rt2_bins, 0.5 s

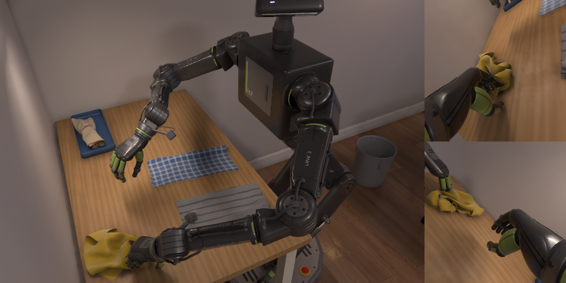R 548 -50 899, 25 8 -96, 91 33 27, 29, tips 15 25 124, 21 70 126, 4 69 126, -13 69 122, -28 72 109. L 573 221 797, 4 -8 -100, -57 82 -9, 37, tips 15 -21 124, 21 -72 125, 4 -72 125, -13 -73 121, -28 -75 109. Base. Camera 634 844 1672, -32 -73 -60, -91 42 -4

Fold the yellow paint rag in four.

0 128 128 128 128 128 128 176 128 128 128 128 128 128 128 128 128 128 128 128 128 128 128 128 128 131 130 130 128 184 128 125 128 128 131 128 128 132 128 128 132 128 128 134 128 128 128 128
